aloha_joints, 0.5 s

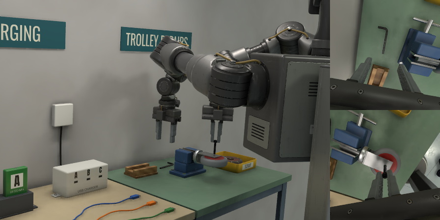R joints 115 -20 -122 77 -55 32 -149, 494 105 1011, 0 1 -100, -36 -93 0, 12. L joints 102 12 -126 54 -68 28 77, 673 243 975, 1 0 -100, -84 -55 -1, 60. Torso joints 766. Base. Camera -1016 755 1352, 95 -28 -15, -28 -96 6
[1.780, 0.218, -2.199, 0.947, -1.188, 0.495, 1.341, 0.55, 2.007, -0.346, -2.121, 1.340, -0.953, 0.550, -2.596, 0.11, 0.766, 0.000, 0.000, 0.000]

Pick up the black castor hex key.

[1.696, 0.187, -2.215, 0.843, -1.162, 0.494, 1.353, 0.55, 2.006, -0.345, -2.121, 1.342, -0.952, 0.548, -2.594, 0.00, 0.766, 0.000, 0.000, 0.000]
